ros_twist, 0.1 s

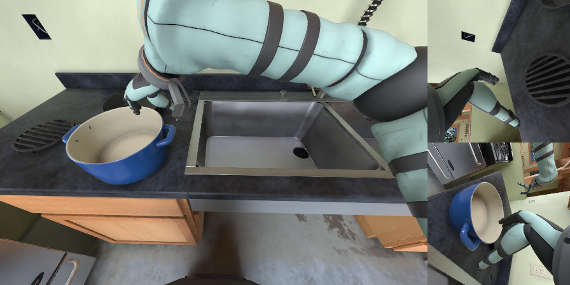R 473 138 1104, 48 -1 -88, 6 100 2, 81, tips 13 -10 103, 18 89 104, 3 90 105. L 527 639 1105, -14 44 -89, -91 -40 -6, 81, tips 13 10 103, 18 -89 104, 3 -90 105. Camera 199 5 1286, 70 2 -72, 2 -100 0

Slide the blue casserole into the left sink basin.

right_twist: {linear: {x: -0.010, y: 0.006, z: -0.012}, angular: {x: -0.07, y: 0.04, z: -0.06}}
right_gripper: {position: 0.081}
right_thumb: {thumb_x: 0.000, thumb_y: 0.000, thumb_z: 0.000}
right_index: {index_x: 0.000, index_y: 0.000, index_z: 0.000}
right_middle: {middle_x: 0.000, middle_y: 0.000, middle_z: 0.000}
left_twist: {linear: {x: 0.000, y: 0.000, z: 0.000}, angular: {x: 0.00, y: 0.00, z: 0.00}}
left_gripper: {position: 0.081}
left_thumb: {thumb_x: 0.000, thumb_y: 0.000, thumb_z: 0.000}
left_index: {index_x: 0.000, index_y: 0.000, index_z: 0.000}
left_middle: {middle_x: 0.000, middle_y: 0.000, middle_z: 0.000}
